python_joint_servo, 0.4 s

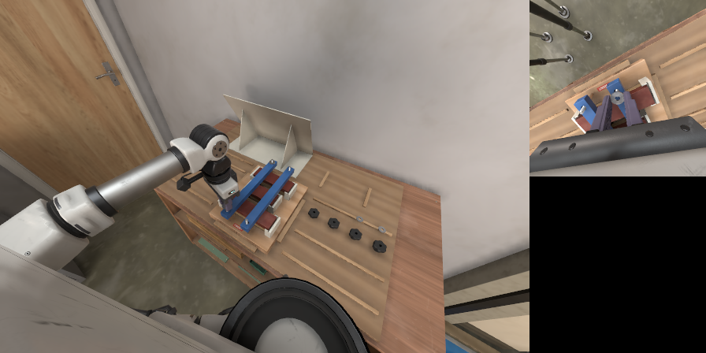R joints -109 101 80 130 75 90 7, 507 239 144, 0 1 -100, 50 87 0, 22. Torso joints 617. Base. Camera 246 26 590, 66 22 -72, 32 -95 0
arm.servo_j([-1.894, 1.771, 1.393, 2.268, 1.308, 1.578, 0.129])
arm.gripper.move(0.022)
torso.move(0.617)
base.move(0.000, 0.000, 0.000)

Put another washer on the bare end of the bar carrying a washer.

arm.servo_j([-1.895, 1.768, 1.401, 2.272, 1.316, 1.573, 0.128])
arm.gripper.move(0.018)
